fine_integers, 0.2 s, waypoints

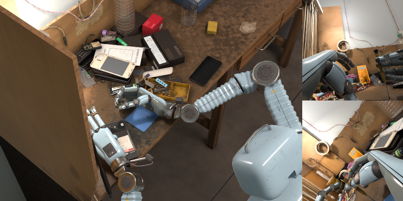R 784 -4 859, 24 97 3, 97 -24 0, 3, tips 18 75 128, 24 94 126, 7 94 126, -11 108 123, -28 111 106. L 791 80 822, 59 -55 -59, -73 -6 -68, 108, tips 15 -30 126, 25 -155 128, 6 -155 127, -9 -63 72, -21 -61 62. Camera 79 683 2145, 39 -47 -79, -77 -64 0
78427,-414,85919,-13576,-10609,-14052,293,1849,7482,12751,2442,9423,12555,688,9427,12625,-1136,10834,12256,-2774,11132,10602,79061,7982,82225,-17393,20750,-13539,10800,1469,-3020,12634,2456,-15520,12776,618,-15525,12699,-932,-6283,7165,-2066,-6095,6236

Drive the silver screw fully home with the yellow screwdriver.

78462,-319,86397,-13453,-10701,-13904,0,1910,8303,12512,2306,8759,12333,647,9059,12473,-1131,10749,12257,-2764,11062,10632,79127,7980,82083,-17260,20718,-13614,10800,1340,-2798,12593,2451,-15519,12779,615,-15523,12694,-958,-6299,7118,-1993,-6105,6234
